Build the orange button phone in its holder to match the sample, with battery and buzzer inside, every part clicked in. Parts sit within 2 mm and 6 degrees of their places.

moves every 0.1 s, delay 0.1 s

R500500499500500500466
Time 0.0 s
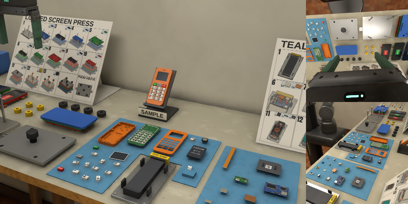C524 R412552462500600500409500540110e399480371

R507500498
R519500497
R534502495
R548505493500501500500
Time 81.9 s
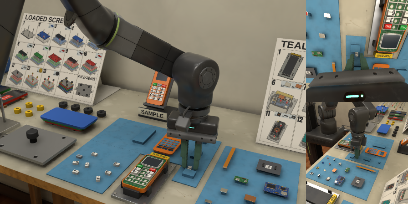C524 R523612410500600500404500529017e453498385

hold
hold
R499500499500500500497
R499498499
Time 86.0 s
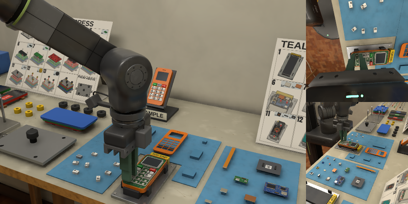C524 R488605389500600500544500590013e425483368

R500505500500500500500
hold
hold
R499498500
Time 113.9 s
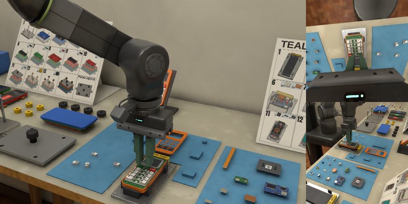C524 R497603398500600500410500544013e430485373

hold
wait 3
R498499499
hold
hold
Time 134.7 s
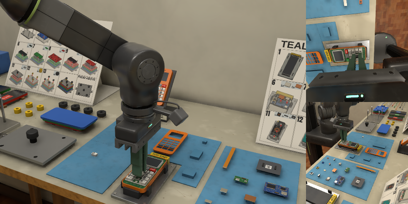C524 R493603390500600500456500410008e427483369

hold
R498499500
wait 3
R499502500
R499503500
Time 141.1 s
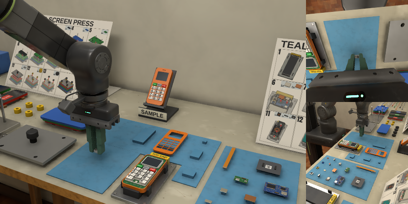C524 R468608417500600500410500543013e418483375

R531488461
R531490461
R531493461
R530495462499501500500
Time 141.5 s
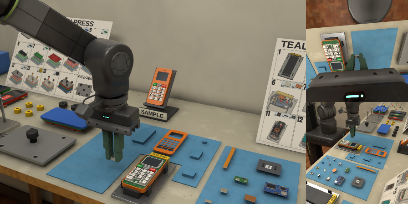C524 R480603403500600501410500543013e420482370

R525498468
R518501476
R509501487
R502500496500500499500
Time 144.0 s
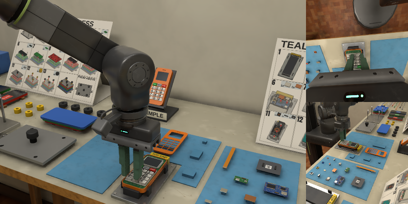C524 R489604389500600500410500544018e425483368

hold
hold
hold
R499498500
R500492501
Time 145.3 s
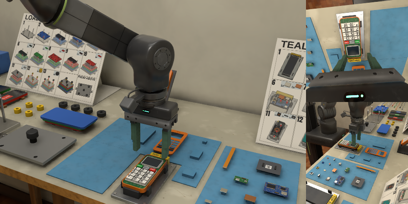C524 R501603412500600499410500544063e434488380

R521508543
R520509541
R516508534
R512507525
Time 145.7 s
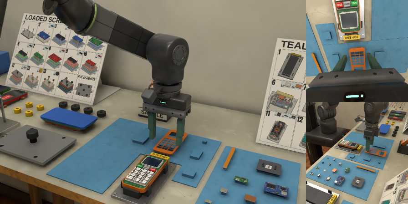C524 R510606431500600499410500544063e444496392

R506503513
hold
hold
hold
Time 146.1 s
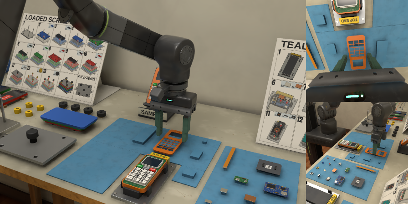C524 R514608438500600500410500544063e447500397

hold
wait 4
R498505500
R498509499
R498507499
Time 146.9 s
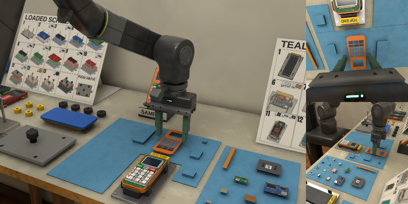C524 R514609438500600500410500544063e447500397

R499503499
hold
hold
R499499500500500500490
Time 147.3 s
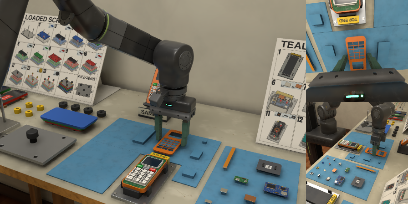C524 R513612438500600500410500544063e448501398

hold
hold
hold
R499499499501500500496
hold
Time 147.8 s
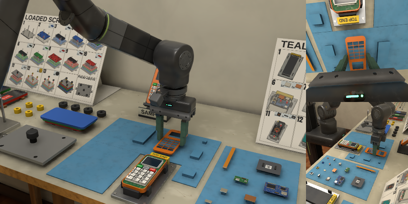C524 R513612438500600500410500544056e448501398

R499498499500500499490
R499494500500500499490
R498489498500500500490
R494485489
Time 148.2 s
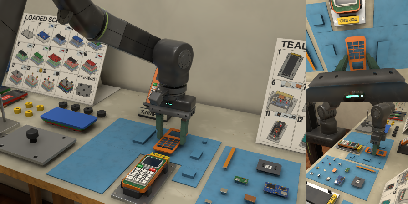C524 R513610438500600500410500544055e447501397

R490483478
R486483466
R482487459
R481492456
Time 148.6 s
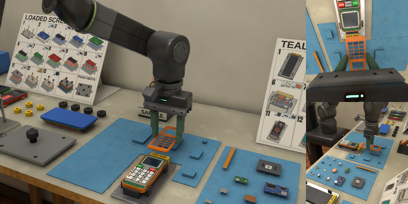C524 R509603426500600501410500544055e442495390

R480497455
R481499455
R481499456
R484500463
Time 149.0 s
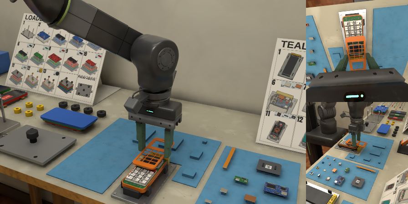C524 R501602407500600501410500544055e434488378

R488500473
R493500486
hold
hold
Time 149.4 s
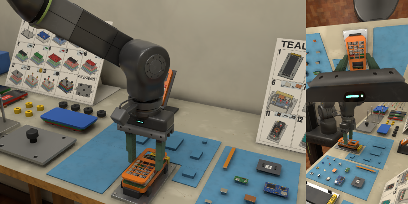C524 R497602397500600501410500544055e430485372

hold
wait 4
R500500500
hold
hold
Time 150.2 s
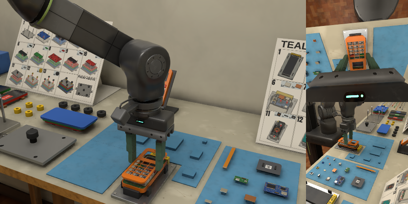C524 R497603397500600500410500544055e430485372

hold
R498502500500500501500
R498505500500500502500
R499506500500500502500
R500506500
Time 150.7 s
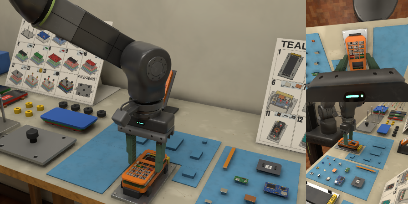C524 R497604397499600500410499544055e431485373

R499506499
R499505499
R499504500
hold
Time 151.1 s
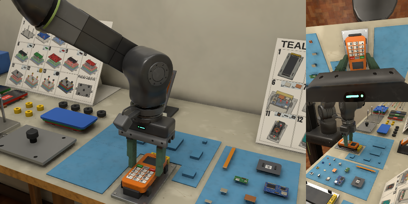C524 R497606397498600501410498544055e433486374

hold
R499502500500500501514
R499501500500500501505
hold
hold
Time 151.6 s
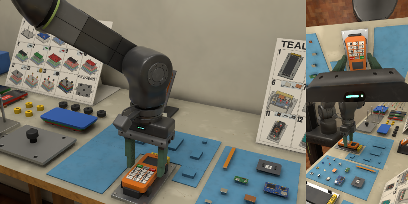C524 R497606397498600501410498544069e433486374

hold
hold
hold
R500498500
R500493500
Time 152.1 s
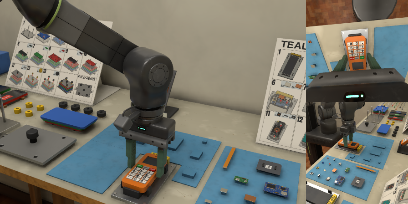C524 R497606397497600501410497544060e433486374

R499486499
R496480496500500499500
R495475492500500499510
R493467487
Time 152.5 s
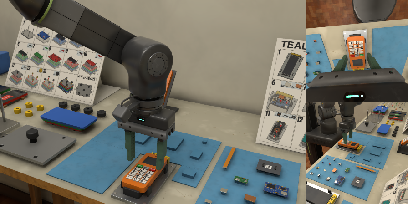C524 R496600396498600501410498544060e430485372

R492461484499500499500
R492461483
R492464484500500499500
R493472487
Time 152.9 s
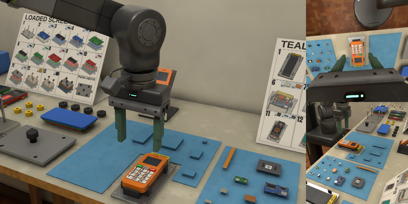C524 R493584390499600500410499544070e418481363

R494480490
R497490495
hold
hold
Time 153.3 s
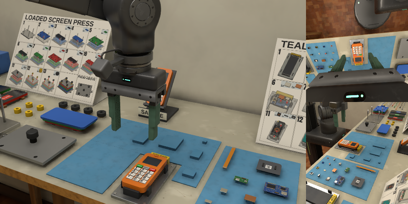C524 R491576386500600500410500544070e412479359

hold
hold
hold
hold
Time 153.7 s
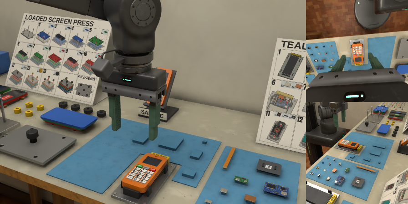C524 R491577386500600500410499544070e412479359

hold
hold
hold
hold
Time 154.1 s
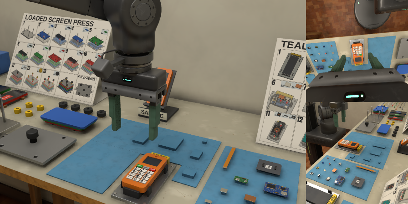C524 R491577386500600500410499544070e412479359

done
